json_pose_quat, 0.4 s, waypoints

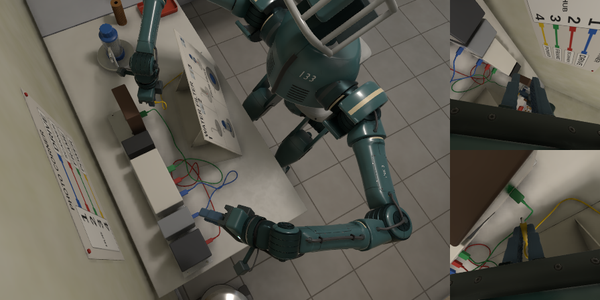R 474 -255 141, 3 2 -100, -65 -76 -4, 10. L 567 206 351, 43 -72 -55, 21 -52 83, 19. Base. Camera 643 289 1134, -26 -23 -94, -80 59 7
{"right": {"position": [0.474, -0.255, 0.141], "rotation": [0.014, -0.937, 0.348, -0.013], "gripper": 0.010}, "left": {"position": [0.567, 0.206, 0.351], "rotation": [0.450, 0.859, 0.200, 0.144], "gripper": 0.019}, "base": [0.000, 0.000, 0.000]}

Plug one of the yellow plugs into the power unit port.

{"right": {"position": [0.497, -0.181, 0.114], "rotation": [0.001, -0.991, 0.123, -0.047], "gripper": 0.000}}
